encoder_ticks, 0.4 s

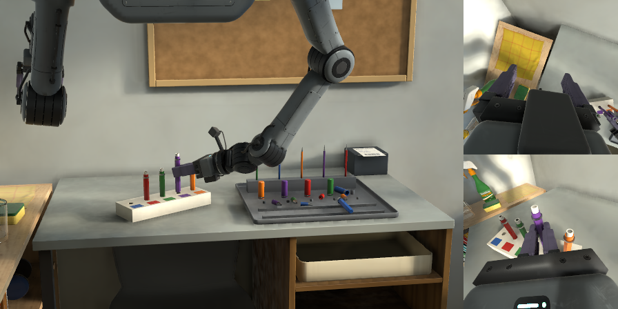R joints 32 32 -112 75 38 14 -129, 371 -17 104, 47 84 -26, 87 -49 -1, 14. L joints -2 8 9 122 4 -96 -2, 466 368 326, 40 19 -90, 17 -98 -12, 94. Torso joints 696. Base. Camera -1459 81 579, 96 -13 -23, -14 -99 0
2417,2411,774,2904,2485,2209,575,14,2025,2140,2149,3437,2092,953,2023,94,696,0,0,2048

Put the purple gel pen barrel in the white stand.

2406,2397,779,2874,2488,2221,581,9,2025,2140,2149,3438,2092,953,2023,94,696,0,0,2048
